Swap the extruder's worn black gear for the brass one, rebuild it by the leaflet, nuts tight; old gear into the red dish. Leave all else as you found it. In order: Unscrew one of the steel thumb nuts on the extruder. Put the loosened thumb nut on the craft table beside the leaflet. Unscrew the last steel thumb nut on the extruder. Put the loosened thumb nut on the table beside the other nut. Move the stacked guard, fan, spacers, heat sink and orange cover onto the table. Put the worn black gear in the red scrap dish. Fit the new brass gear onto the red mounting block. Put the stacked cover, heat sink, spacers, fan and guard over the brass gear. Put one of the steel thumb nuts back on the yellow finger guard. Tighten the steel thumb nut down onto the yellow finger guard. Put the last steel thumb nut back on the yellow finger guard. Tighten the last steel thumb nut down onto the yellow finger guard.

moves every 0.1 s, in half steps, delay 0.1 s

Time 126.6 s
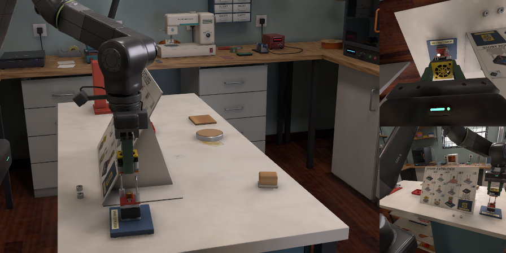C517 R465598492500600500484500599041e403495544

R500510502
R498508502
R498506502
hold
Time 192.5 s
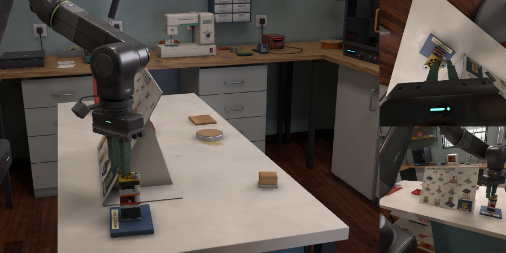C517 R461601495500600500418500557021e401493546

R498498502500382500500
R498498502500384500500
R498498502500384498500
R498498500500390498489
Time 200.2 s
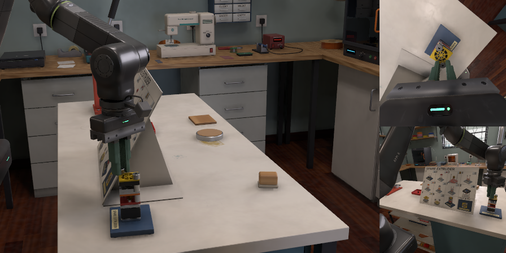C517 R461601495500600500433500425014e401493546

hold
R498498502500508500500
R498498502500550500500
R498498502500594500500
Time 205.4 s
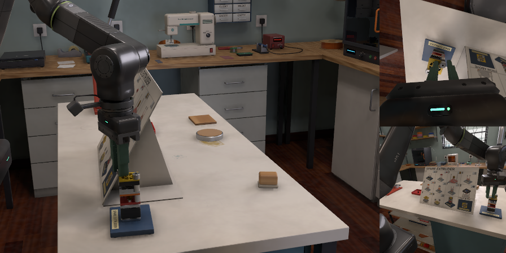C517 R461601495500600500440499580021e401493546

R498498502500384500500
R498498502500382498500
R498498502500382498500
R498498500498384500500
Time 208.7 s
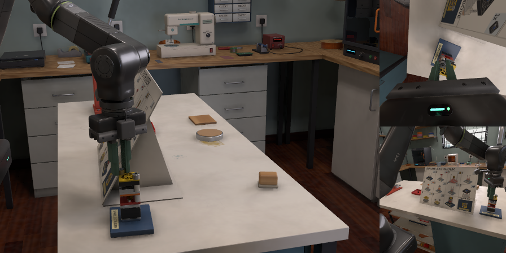C517 R461601495500600500588500547015e401493546

R498498500500616500500
R498498500500618500500
R498498500498618500500
R498498500498618500500
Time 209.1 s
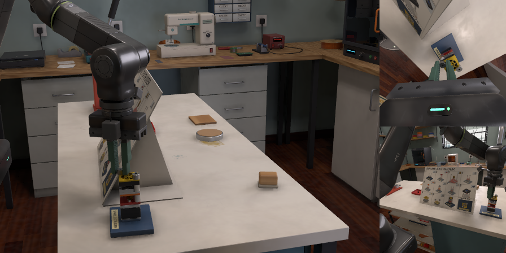C517 R461601495500600501592501461015e401493546

R498498500498616500500
R498498500500616498500
R498498500500618498500
R498498500498610500510
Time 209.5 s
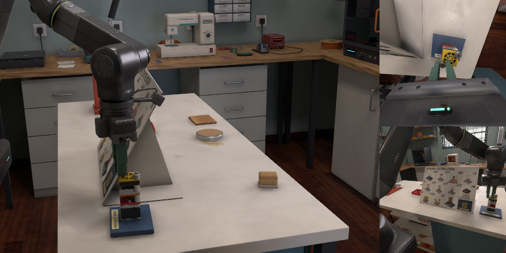C517 R461601495500600500528501404015e401493546

R498498500498570500506
R498498500500528500500
R498498500500508500500
R498498502500494500500
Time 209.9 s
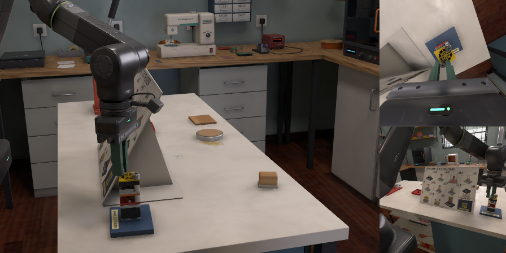C517 R461601495500600500473500404021e401493546

R498498504498450500500
R498498502498406500500
R498498502500388500500
R498498502500384500500
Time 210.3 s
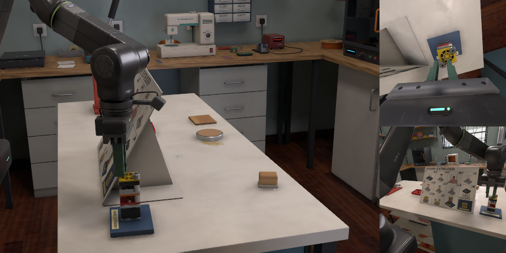C517 R461601495500600500509500400021e401493546

R498498502500384500500
R498498502500384500500
R498498502500384500500
R498498502500386500500
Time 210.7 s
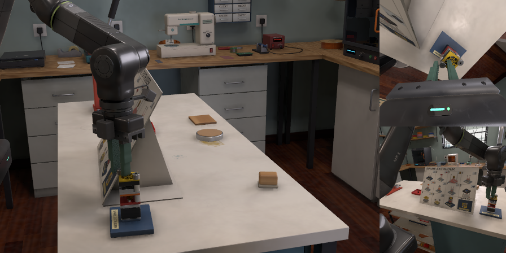C517 R461601495500600500583500444021e401493546

R498498502500386500500
R498498500500384500500
R498498500500384500500
R498498502500384500500
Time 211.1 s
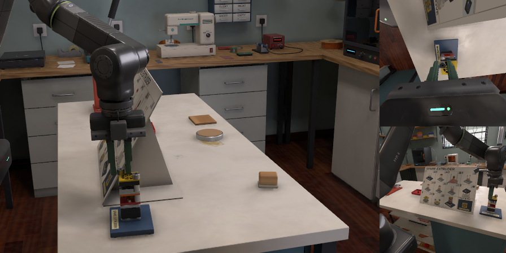C517 R461601495500600500596500528021e401493546

R498498502500384500500
R498498502500386500500
R498498502500386500500
R498498502498384500500
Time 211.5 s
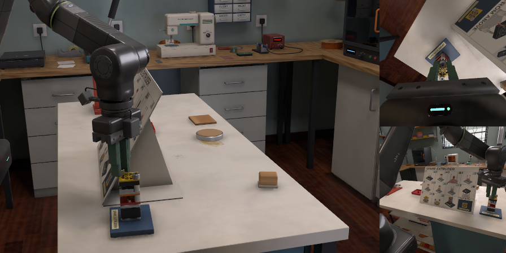C517 R461601495500600501540499592021e401493546

R498498502498384500500
R498498502500384500500
R498498502500384500500
R498498502500386500500
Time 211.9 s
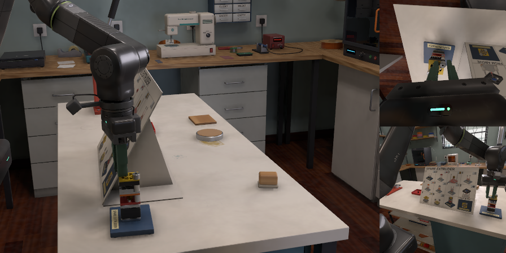C517 R461601495500600500454500589021e401493546

R498496502500386500500
R498498500500384500500
R498498500498384500500
R498498502498384498500
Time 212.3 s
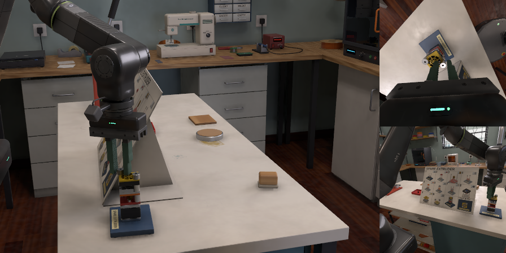C517 R461601495499600500402499521021e401493546

R498498504500384500500
R498498502500392500487
R498498500500430500500
R498498500500472500500
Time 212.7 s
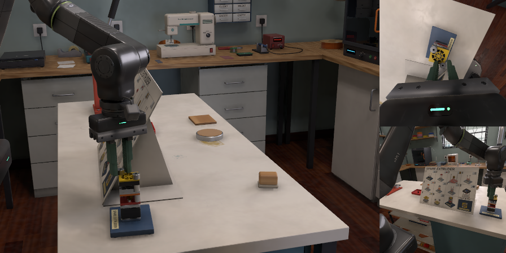C517 R461601495500600500420500440021e401493546

R498498502
hold
hold
hold
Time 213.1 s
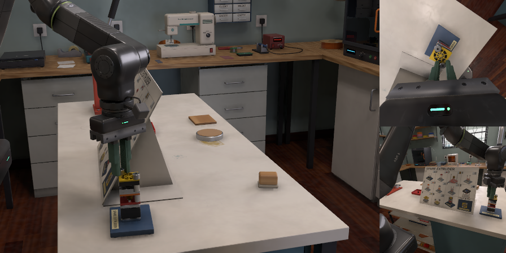C517 R461601495500600500428500430015e401493546

hold
R498498502500550500500
R498498502500598500500
R498498502500614500500
R498498502500616500500
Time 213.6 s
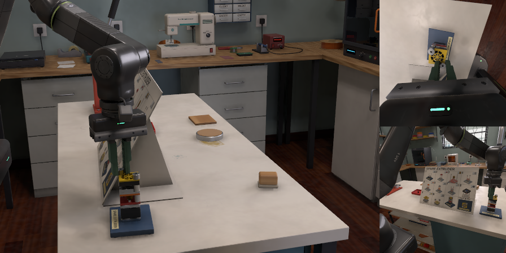C517 R461601495500600500404500471015e401493546

R498498502500616500500
R498498502500616500500
R500498502500618500500
R500498502500618500500
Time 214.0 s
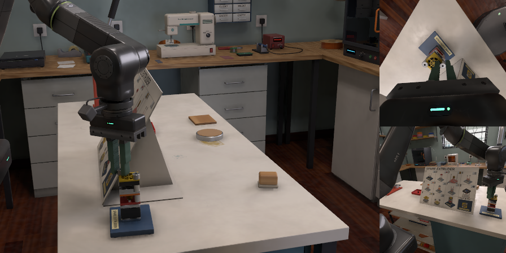C517 R461601495500600500417500556015e401493546

R500498502500616500500
R500498502500616500500
R500498502500616500500
R500498502500616500500
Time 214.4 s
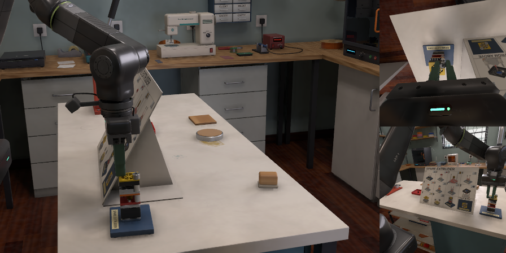C517 R461601495500600500491500600015e401493546

R500498500500618500500
R500498500500618500500
R500498500498618500500
R498498502498618500500
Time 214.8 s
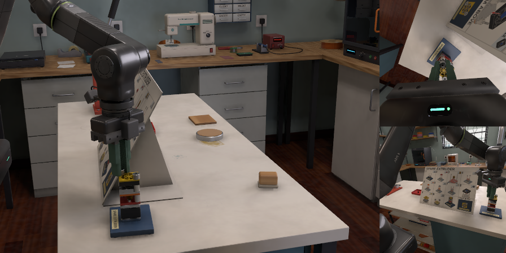C517 R461601495500600500572500569014e402493546

R498498502500618498500
R498498502500618498500
R498498502500618500500
R498498502500610500500
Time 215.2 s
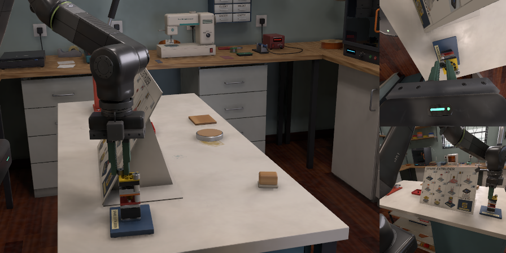C517 R461601495500600500599500488015e401493546

R500498502500568498500
R500498502500524498500
hold
hold
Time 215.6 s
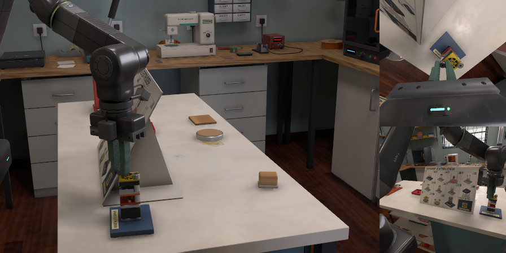C517 R461601495500600500586500449014e401493546

R500498502500530500500
R500498502500554500500
R498498500500540500500
R498498500498516500500
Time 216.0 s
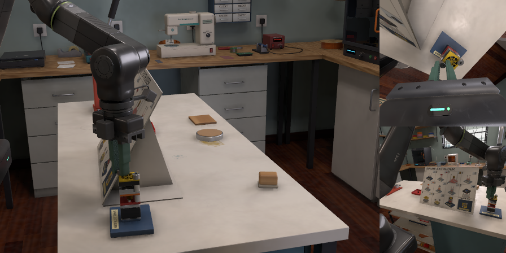C517 R461601495500600500572501431015e402493546

hold
hold
R498498500500500498510
hold
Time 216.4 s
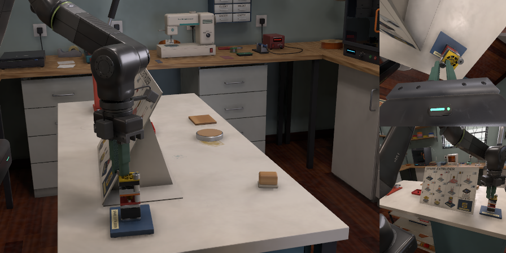C517 R461601495500600500570500429015e402493546

hold
hold
R498498502
hold
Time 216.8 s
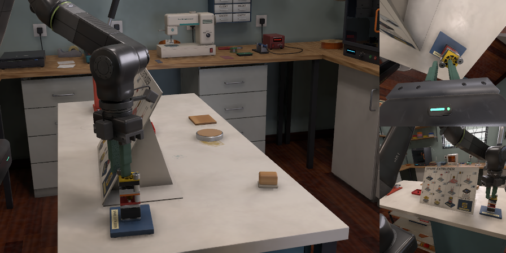C517 R461601494500600500570500429025e401493546

hold
hold
R498474502
R496450504500494500540
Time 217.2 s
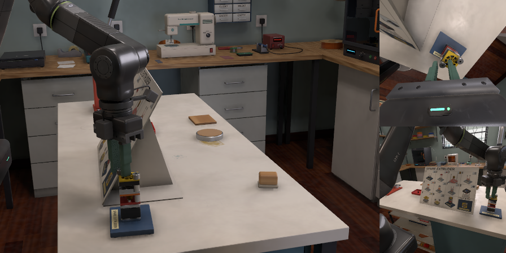C517 R461601495500600500570500429025e401493546

R484432507500472500540
R471428513500448500540
R461424518500428500540
R459428522500418500540
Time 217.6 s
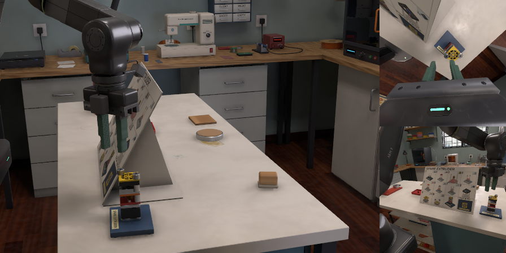C517 R457586496500600500587500451046e395487549

R465444518500432500523
R475462511500452502500
R486478507500472502500
R492488506500486500500
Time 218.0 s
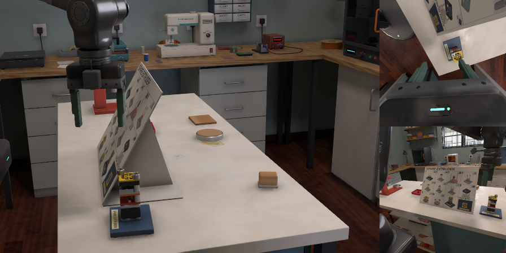C517 R451575499500600500600500495080e386480554

R494494504500494500500
hold
hold
hold
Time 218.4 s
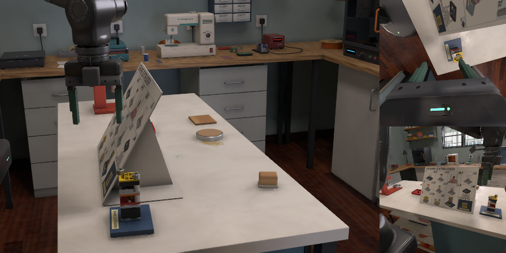C517 R450574500500600500600500499080e385480555

hold
hold
hold
hold
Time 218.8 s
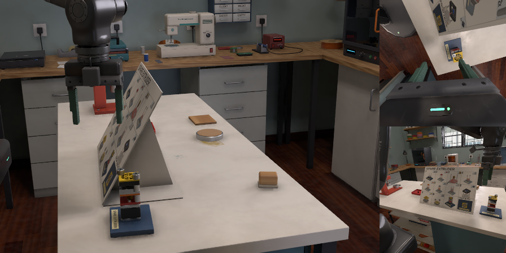C517 R450575500500600500600500499080e385480555

hold
hold
hold
hold
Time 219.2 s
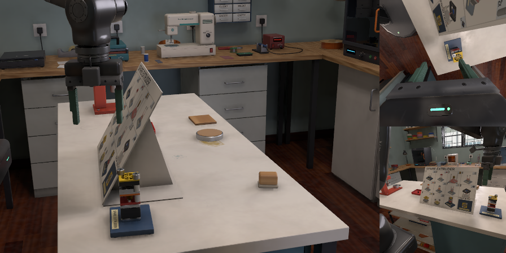C517 R450575500500600500600500499080e385480555

done
